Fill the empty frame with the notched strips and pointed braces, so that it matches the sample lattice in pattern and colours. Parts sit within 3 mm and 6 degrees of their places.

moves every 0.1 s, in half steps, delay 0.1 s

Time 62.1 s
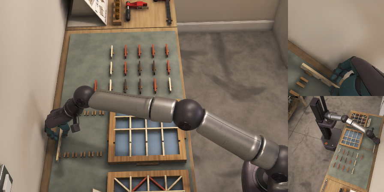C550 R415803458496600500400496497012t515533624i524560625m506560625r490540566l479539560e530745438

R502508498t500504500i500496500m500495500
Rt500504500i500495500m500495500
Rt500504500m500495500
R502500500t501500500i500498500m500499500
R502500500t501506498i499498499m500497498r500500499l500500499
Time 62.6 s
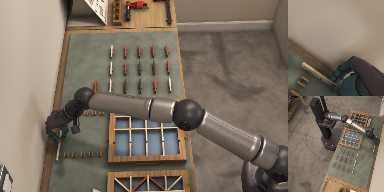C550 R415804458496600500400496497003t515537625i524555626m506555626r490540566l479539560e530745438

R502494500t502513495i498495497m500495496r500500497l500500497
R504484501t502518493i498493496m499492495
R504472501t501516494r500500497
R504462499i499492497r500500497l501501498
R513456498500506500500l501501498
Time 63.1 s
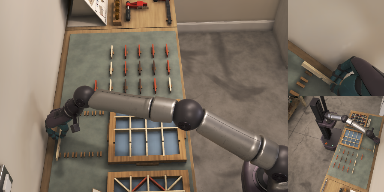C550 R415800458496600500400496497001t515539624i523555625m505555625r490540562l479540556e530744438

R525456497500514500500r500500497l501501498
R546462495500526500500r500500497l500500498
R562474494500536498500
R574484494502544498500r500501497l500500498
R581492493502546498500
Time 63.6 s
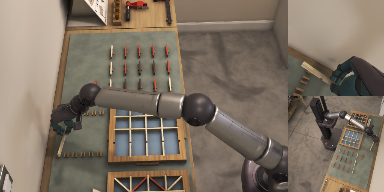C550 R425794457497600501402497518001t515539624i524555625m505555625r490540559l479540553e538728430

R583496494502548498500
R583498494502548498500r499501499l500501499
R580498495502548498500
R580498495502548498500
R582498496500548498500r500501499l500500499
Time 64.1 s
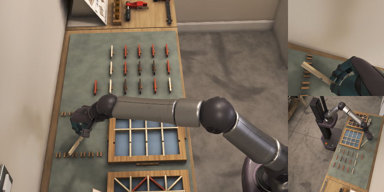C550 R443793456498600503415497552001t515539624i524555625m505555625r490542557l478542552e548716413

R583498494500548498500
R581498493502548498500
R581498493502548498500
R580500495502548498500
R580498495502548498500e523502433
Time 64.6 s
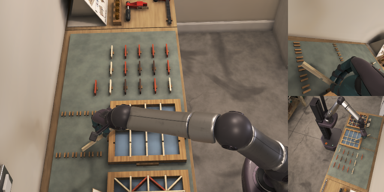C550 R461793455500600504439497579001t515539624i524555625m505555625r490542556l478541551e556712397

R580498495503548496500
R579498493501548496500
R581500493500548498500
R580500495500548498500
R578502495502546498500
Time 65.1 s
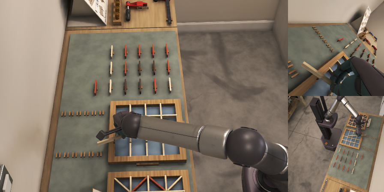C550 R479793453502600504472497596001t515539624i524555625m505555625r490542556l478541551e561712385

R572506496503544496500
R560512495500536498500
R545516499500526498500
R526512501500516498500
R512506500
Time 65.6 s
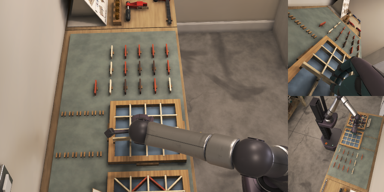C550 R491796452504600504497496600001t515539624i524555625m505555625r490542556l478541551e563714380

hold
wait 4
R501500504
hold
hold
hold
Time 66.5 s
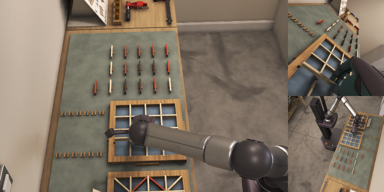C550 R491796453505600505498496600001t515539624i524555625m505555625r490542556l478541551e563714379

R500500502
R500504502498498500500
R498508502496498499500
R498510502496498497500
R498512502497498495500
R500510498
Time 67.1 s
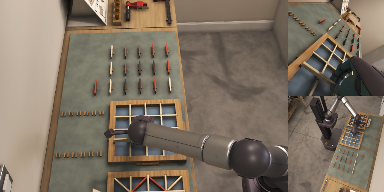C550 R490798453506600503497497600001t515539624i524555625m505555625r490542556l478541551e561714380

R501508494500500498500
R500504492500500502500
R497504493501500506500
R496504499500500508500
R497506504500500510500
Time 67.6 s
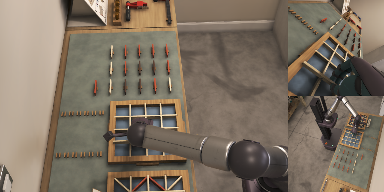C550 R490799451505600503497497600001t515539624i524555625m505555625r490542556l478541551e561715379

R498504508498500508500
R500504508t501516494i498491497m500493497r500501500
hold
R502504500
R502506498
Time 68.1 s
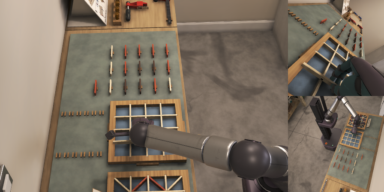C550 R489800452501600502497498600001t514539624i524554625m505555625r490543556l478541551e562715380

R504510501
R504512503
R504512503
R504512503
hold
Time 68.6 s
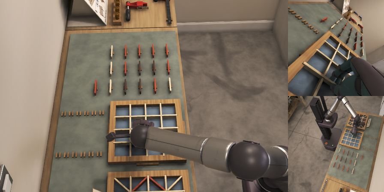C550 R490803452501600502497498600001t514539624i524555625m506555625r490543556l478541551e561715379

hold
R502500502t502514495i498492497m500494497
R502498502t501507498i499496499m500497499
Rt500499500i500501500m500501500
Rt500497500i500503500m500503500
R502494502t500496500i500504500m500504500
R502486502
R502474502t500499500i500503500m500503500r500500501l500500501
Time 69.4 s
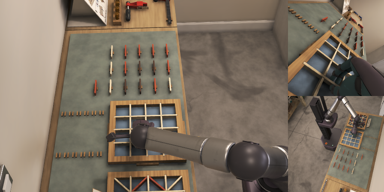C550 R490802452501600502497498600008t514535624i524558625m506558625r490543556l478541551e561715379

R500466500t500499500r500498503l500500503
R493464497500494500500r500499503l500499503
R481466492500486500500i500501500r500498506l501498506
R466474487500474500500l501499503
R452484483500464502500t501499500r500500504l500500503
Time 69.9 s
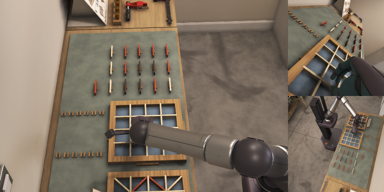C550 R487796451501600503492498600012t514534624i524560625m506560625r490541561l478540556e564713381

R441492478500458502500r500500502l500500502
R436496475500454502500r500500502
R432498474500452502500
R434500475500452502500r500500502l501500501
R434500473500452502500r500499501
